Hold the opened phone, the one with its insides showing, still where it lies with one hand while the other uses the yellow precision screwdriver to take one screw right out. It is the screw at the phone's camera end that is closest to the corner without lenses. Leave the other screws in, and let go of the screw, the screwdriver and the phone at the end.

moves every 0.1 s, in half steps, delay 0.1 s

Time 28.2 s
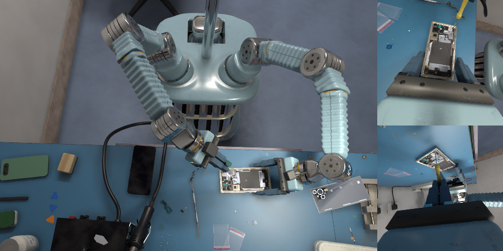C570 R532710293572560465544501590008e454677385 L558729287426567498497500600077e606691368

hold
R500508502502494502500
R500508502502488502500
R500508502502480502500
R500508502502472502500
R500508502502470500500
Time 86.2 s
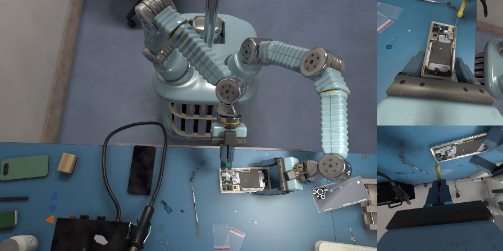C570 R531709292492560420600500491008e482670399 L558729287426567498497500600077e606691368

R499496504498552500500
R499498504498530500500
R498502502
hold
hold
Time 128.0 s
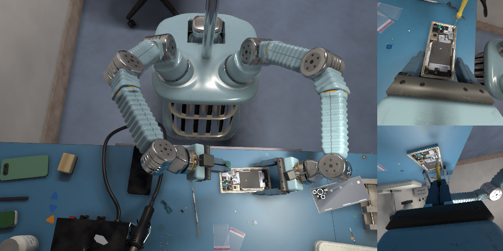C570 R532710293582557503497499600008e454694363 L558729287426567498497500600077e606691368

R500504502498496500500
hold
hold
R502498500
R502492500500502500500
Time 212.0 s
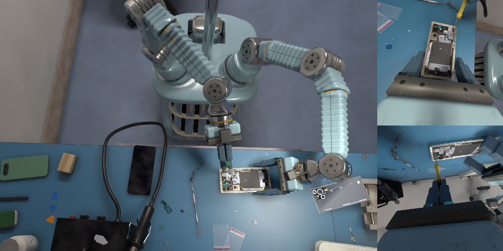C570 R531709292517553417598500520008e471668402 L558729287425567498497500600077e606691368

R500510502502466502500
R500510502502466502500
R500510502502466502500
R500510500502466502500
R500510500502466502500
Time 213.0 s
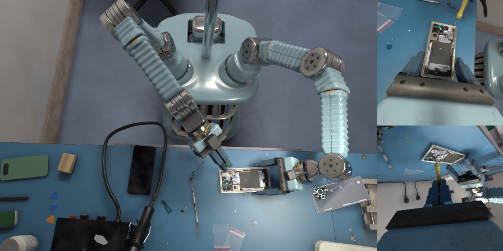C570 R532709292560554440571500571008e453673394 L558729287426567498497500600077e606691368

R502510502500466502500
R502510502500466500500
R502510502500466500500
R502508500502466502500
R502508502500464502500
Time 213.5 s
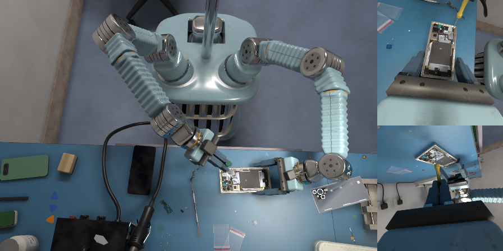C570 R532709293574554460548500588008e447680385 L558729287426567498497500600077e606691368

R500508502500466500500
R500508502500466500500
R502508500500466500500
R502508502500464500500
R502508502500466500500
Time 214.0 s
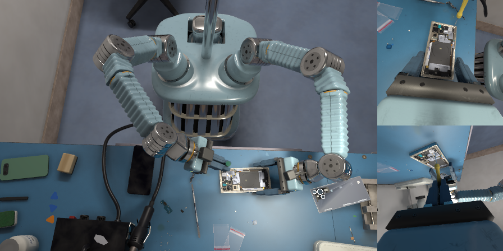C570 R532710293583554486517499599008e447690370 L558729287426567498497500600077e606691368

R502508502500468500500
R504508501500472500500
R502508502500480500500
R502508502500488500500
hold
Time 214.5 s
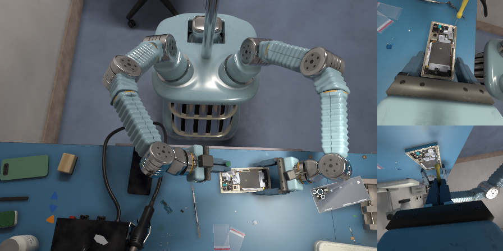C570 R532710293584554505495499600008e452697362 L558729287426567498497500600077e606691368

hold
hold
R502500500
R502494500500502502500
R502490500500516500500
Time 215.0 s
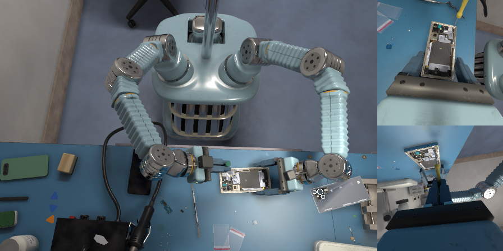C570 R532709293584554507493499600008e453698361 L558729287426567498497500600077e606691368

R500488500498534500500
R498492500498556500500
R498496500498572502500
R496498501500580502500
R496498501498584502500
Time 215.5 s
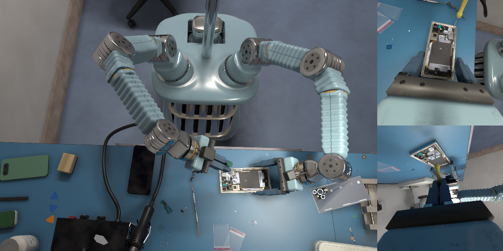C570 R533709292577555467540499592008e447682381 L558729287426567498497500600077e606691368

R494498499498582502500
R494494501498574500500
R496492501498564500500
R496494501498560500500
R496494501498560500500
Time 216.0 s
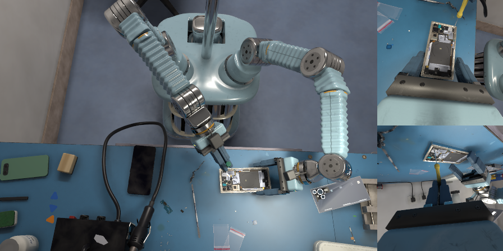C570 R532709292547555431583500556008e457671397 L558729287426567498497500600077e606691368

R496494501498570500500
R496494499498580502500
R496492501496586502500
R494490501496586502500
R496492502496582502500
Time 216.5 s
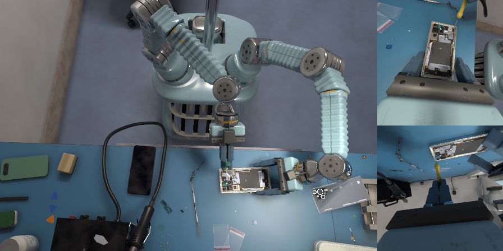C570 R531709292497555416600500496008e476669401 L558729287426567498497500600077e606691368

R498494502496568502500
R499496504498550500500
R499498504498528500500
R496500502
R498500502
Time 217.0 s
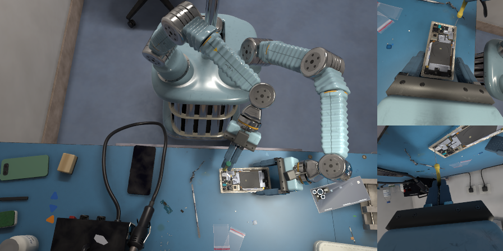C570 R531709292461553425589501454008e498674394 L558729287426567498497500600077e606691368

R498500502500500500500
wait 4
R498496500
hold
R498498500
R498500502
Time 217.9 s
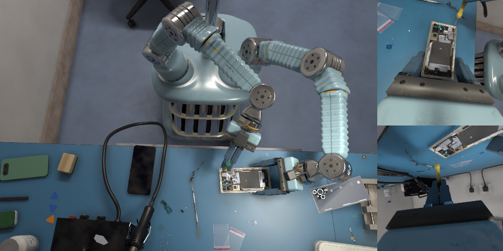C570 R531709292460553425589501454008e498675394 L558729287425567498497500600077e606691368

R498502502
R498502502
R498506502
R498508500
R498508500502494500500
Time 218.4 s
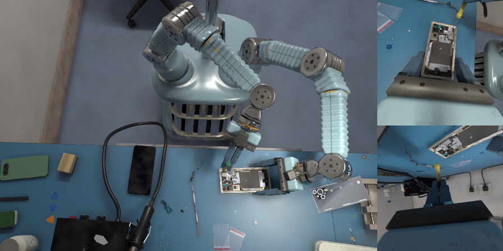C570 R531709292460553425589501454008e498674394 L558729287426567498497500600077e606691368

R498508500502486500500
R496508501502478500500
R498508500502472500500
R498510498504468499500
R498510500504466499500
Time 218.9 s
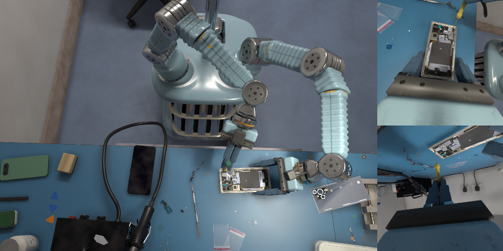C570 R531709292471552420594500466008e492672397 L558729287425567498497500600077e606691368

R498508500504466499500
R498508500504466499500
R500508500504466501500
R500508500502466502500
R500510500502466502500
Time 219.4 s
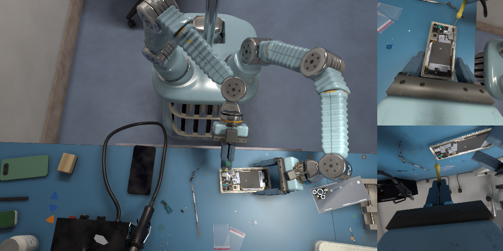C570 R531709292498552415600501498008e477669401 L558729287425567498497500600077e606691368

R498510500504466499500
R498510500504466499500
R500510500504466501500
R500510502502466502500
R500510502502466502500
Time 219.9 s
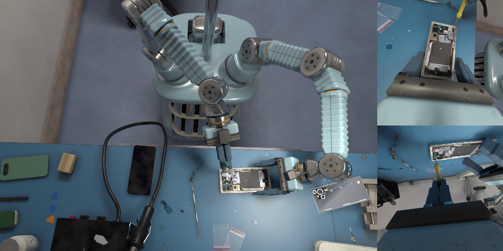C570 R531709292521553418597500525008e469668402 L558729287425567498497500600077e606691368

R500510500502466502500
R500510500504466503500
R500510500502466502500
R500510500502466502500
R500510500502468502500
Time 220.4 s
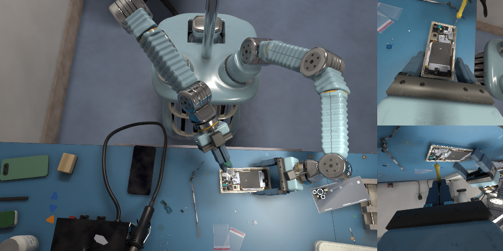C570 R532709292544553428585500552008e460670400 L558729287425567498497500600077e606691368

R502510500502466502500
R502510500500466502500
R502510500500466502500
R502510500500466502500
R502510500502466500500
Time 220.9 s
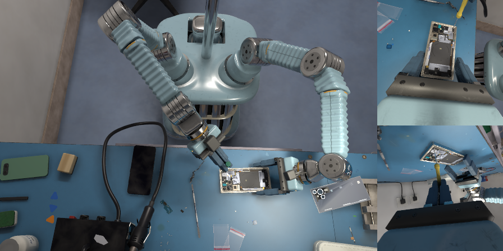C570 R532710292564554445565500576008e450676390 L558729287426567498497500600077e606691368

R502510500500466500500
R502508502500464502500
R502508502500464502500
R502508500500466500500
R500508500500466500500
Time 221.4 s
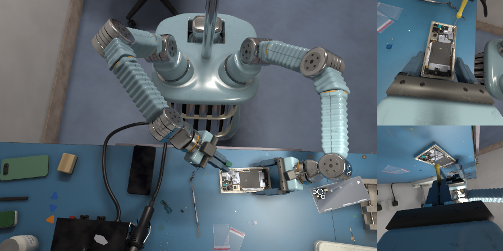C570 R532710292577554465542500591008e446682382 L558729287426567498497500600077e606691368

R502508500500466500500
R502508502500466500500
R502508502500466500500
R502508502498464500500
R502508502498466500500
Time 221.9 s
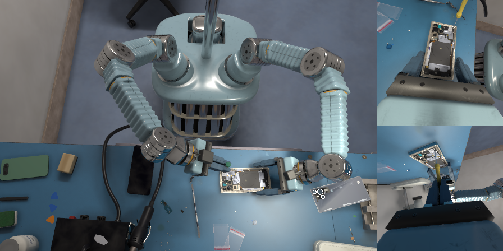C570 R532710293584553491511499599008e448693367 L558729287426567498497500600077e606691368

R502508502500472502500
R502508502500480502500
hold
R502508500498496500500
hold
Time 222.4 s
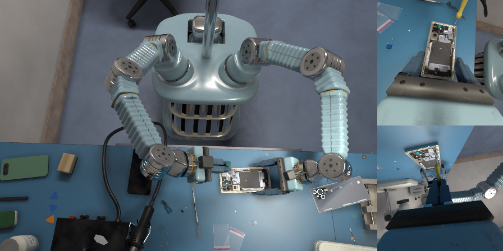C570 R533710293584554506493499600008e452698361 L558729287426567498497500600077e606691368

R502508500
hold
R502504500
R500496500
R500492500500508500500
R500490500500524500500
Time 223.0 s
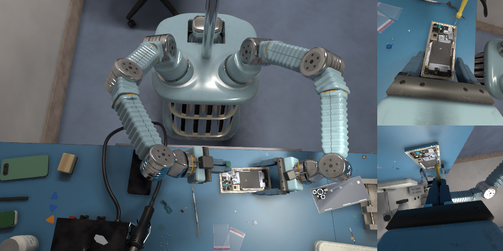C570 R533710293584554507492499600008e453698360 L558729287426567498497500600077e606691368

R500490500498544500500
R498492500498564500500
R496496501498578502500
R496498501500586502500
R496500499498588502500
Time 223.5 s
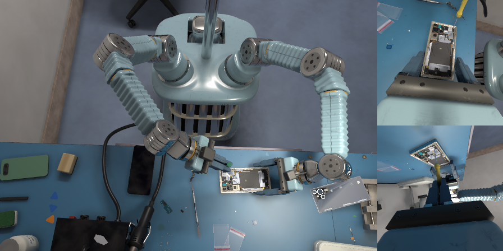C570 R533709292577554466541500591008e448680384 L558729287426567498497500600077e606691368

R494496499498580500500
R494492501498568500500
R496492501498560500500
R496494502498560500500
R496494502498564500500
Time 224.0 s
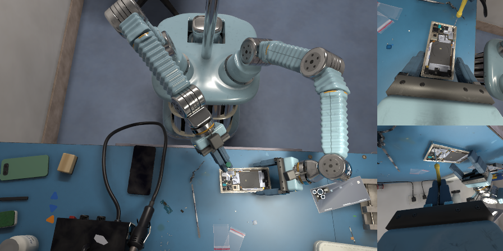C570 R532709292543554428586500551008e462670400 L558729287426567498497500600077e606691368

R496494501498574502500
R496492499498580502500e591500486
R496490499496584501500
R494492501496584501500
R499494504496576502500
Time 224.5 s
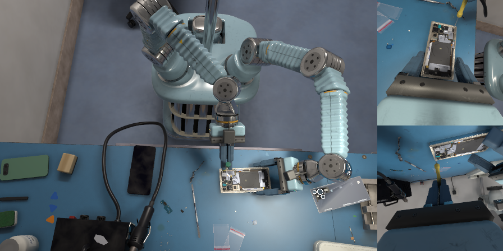C570 R531709291497555416600500496008e478669399 L558729287426567498497500600077e606691368

R499494504498560502500
R499496504498540502500
R498500502
R498502502
R496500502
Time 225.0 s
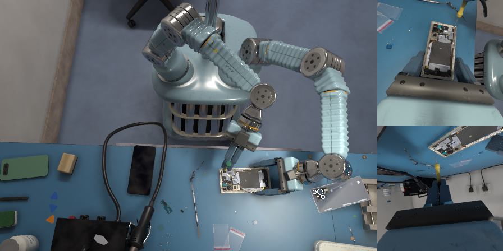C570 R531709292460553425589501454008e498675393 L558729287425567498497500600077e606691368

R498500502
hold
hold
hold
R498496502
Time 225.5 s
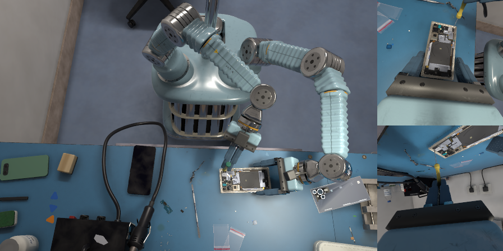C570 R531709292460553425589501454008e498675393 L558729287425567498497500600077e606691368

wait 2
R498498500
R498500500
R498502502
R498504502
R496508502
